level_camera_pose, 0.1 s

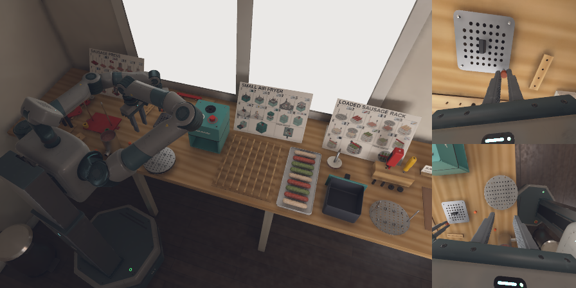R -422 1128 1030, 0 100 0, -55 0 -84, 48. L -404 1394 1413, 0 100 0, -100 0 7, 16. Base. Camera 1446, -3 78 62, 100 4 0
R395782507500600500445500416048 L399849603500600500400500507016 B500500500

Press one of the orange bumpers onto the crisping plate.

L399850603500600500400500507000
